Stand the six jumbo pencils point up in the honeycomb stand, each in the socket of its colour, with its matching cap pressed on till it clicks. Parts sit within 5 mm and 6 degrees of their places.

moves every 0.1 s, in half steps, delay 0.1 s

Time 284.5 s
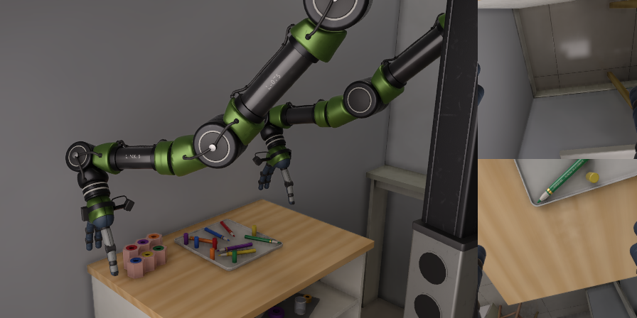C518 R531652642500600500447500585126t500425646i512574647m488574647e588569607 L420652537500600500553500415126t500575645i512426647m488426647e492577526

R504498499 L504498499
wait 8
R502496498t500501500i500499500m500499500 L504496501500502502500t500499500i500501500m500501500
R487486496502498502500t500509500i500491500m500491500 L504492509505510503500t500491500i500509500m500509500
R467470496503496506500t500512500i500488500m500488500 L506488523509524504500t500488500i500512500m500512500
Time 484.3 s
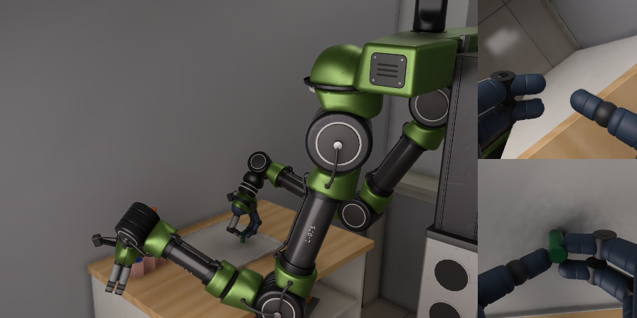C518 R505687636500600500575500566006t500487629i512513631m488508630e587647597 L426670536466593509496489599020t500519630i512482631m488483631e523655495

R458416482500494500500
R420416464500492498500
R389424452
R369436441499502496500
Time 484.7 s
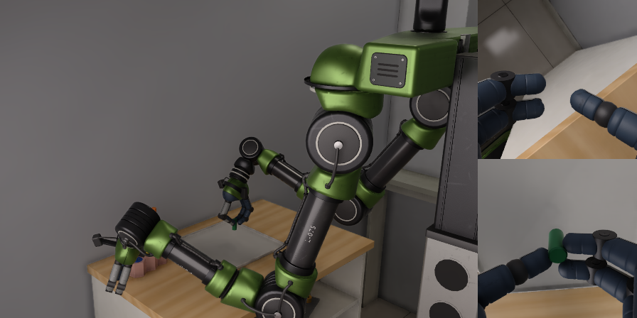C518 R496673632501600500573499569006t500488630i512513631m488508630e580643599 L426670536465593509496489599020t500519630i512482631m488483631e523655495

R364438436501510496500
R363438432501520496500
R365438432501530496500
R367438432502542500500
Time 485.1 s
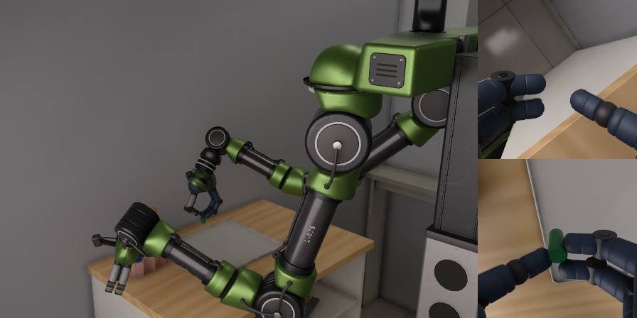C518 R472663621504600500577496563006t500488630i512513631m488508630e562630598 L426671536466593509496489599020t500519630i512482631m488483631e523655495

R369440433503550504500
R383448439501552508500
R402462447502546512500
R439486467500532510500
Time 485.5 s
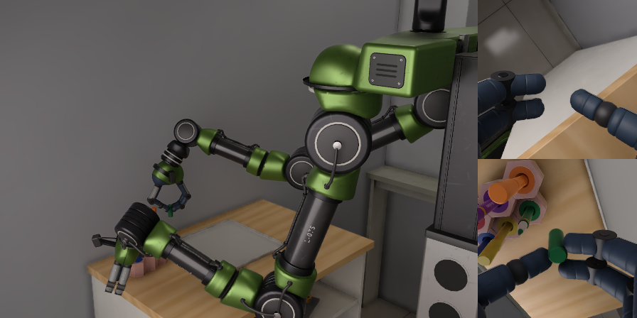C518 R449653609504600500592497539006t500488630i512513631m488508630e547615593 L426671536466593509496489599020t500519630i512482631m488483631e524655495

R470506483501518508500
hold
hold
hold
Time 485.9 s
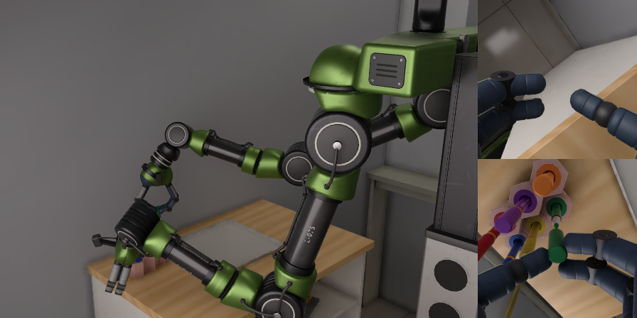C518 R443654606500600500596500528006t500488630i512513631m488508630e543610590 L426670536466593509496489599020t500519630i512482631m488483631e524655495

hold
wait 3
R506498501
hold
hold
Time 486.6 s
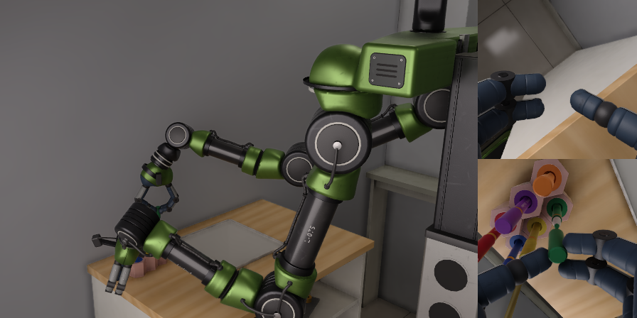C518 R443654606500600500596500528006t500488630i512513631m488508630e543611590 L426670536466593509496489599020t500519630i512482631m488483631e524655495

hold
R502506500
R502514500
R502520500
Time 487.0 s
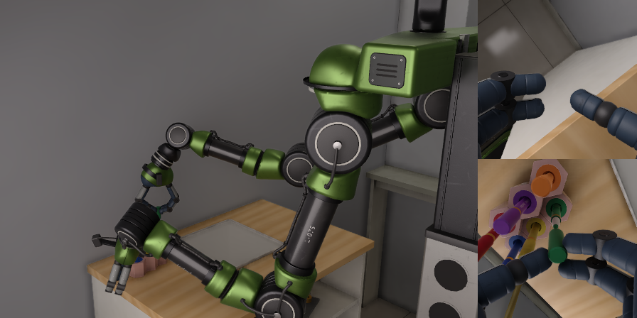C518 R443654606500600500596500528006t500488630i512513631m488508630e544611590 L426670536466593509496489599020t500519630i512482631m488483631e524655495

R504520499
R504520501
R504520501
R504522501
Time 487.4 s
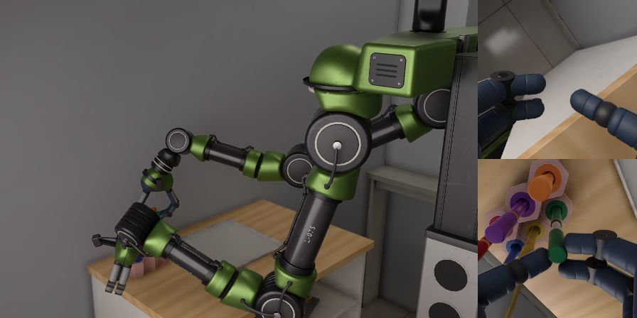C518 R443658606500600500596500528006t500488630i512513631m488508630e544612590 L426670536466593509496489599020t500519630i512482631m488483631e524655495

R504524499
R502520500
R502514500
hold
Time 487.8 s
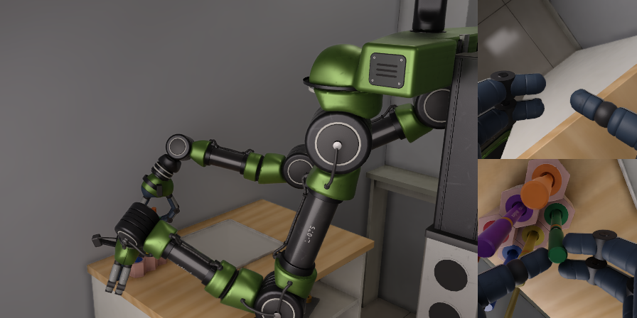C518 R443663606500600500596500528006t500488630i512513631m488508630e544612590 L426670536466593509496489599020t500519630i512482631m488483631e524655495

hold
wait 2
R504498499t500501499i500498499
R504500499t500500501i500499500
R504498499t500498500i500502500m500502500
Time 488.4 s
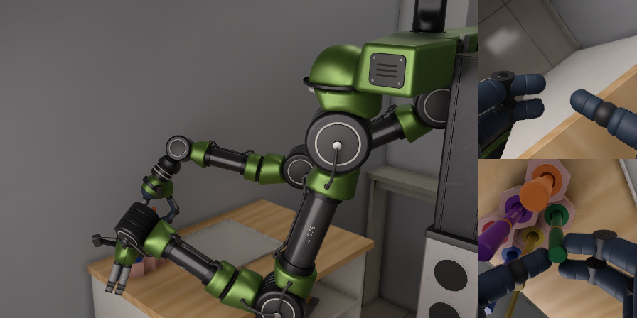C518 R443663606500600500596500528006t500487630i512513631m488508630e544612590 L426670536466593509496489599020t500519630i512482631m488483631e524655495

R504494499t500497500i500503500m500503500
R504488499t500496499i500504500m500505500
R504482501t500495500i500505500m500508501
R504474501i500502500
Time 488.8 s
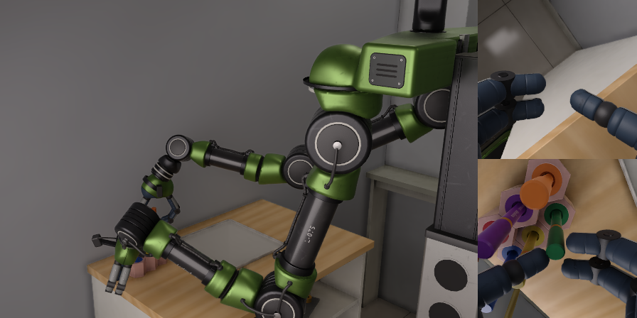C518 R443662606500600500596500528012t500484629i512516631m488511630e544612590 L426671536466593509496489599020t500519630i512482631m488483631e524655495

R507470505t500498500
R514474508m500503500
R519484513
R521494512
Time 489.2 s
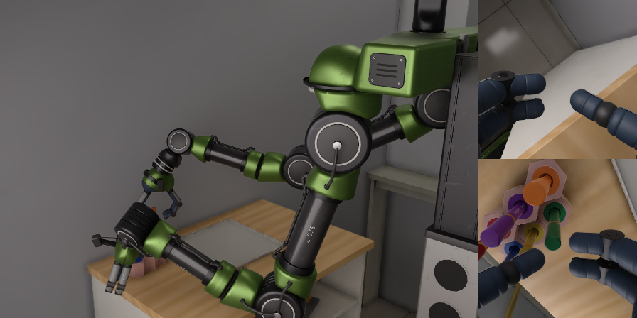C518 R444658607500600500596500528019t500481630i512518631m488517631e545613590 L426670536466593509496489599020t500519630i512482631m488483631e524655495

R516500511
R511508506
R507514503
R504518501
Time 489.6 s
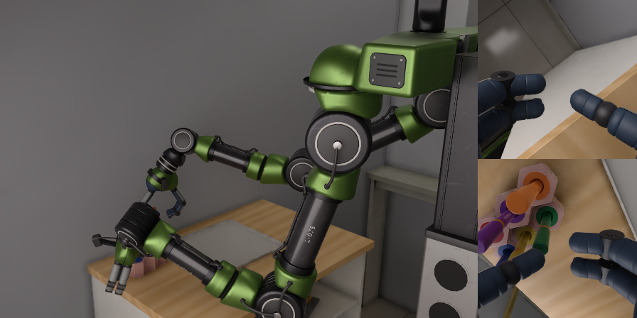C518 R446659609500600500596500528019t500481630i512518631m488518631e546615591 L426670536466593509496489599020t500519630i512482631m488483631e524655495

R504520499
R506524499
R506528499
R506530501t500497503
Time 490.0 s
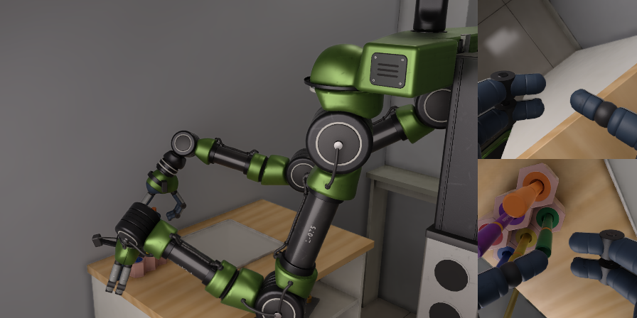C518 R446660609499600500596501528016t500485626i512518631m488518631e547615591 L427670536465593509496489599020t500519630i512482631m488483631e524655495

R506530501t500495505
Rt500493507
R508528500t500492508
Rt500490509
Rt500489509
Rt500487510
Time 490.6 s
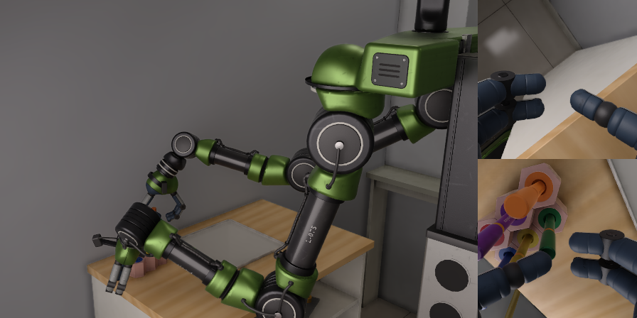C518 R446661609498600500596502528014t500487625i512518631m488518631e547615591 L427670536465593509496489599020t500519630i512482631m488483631e523655495

R508526500t500486510
R506514501500500498500t500485511
R504502499500500500500t500485510
R504496499t500487509
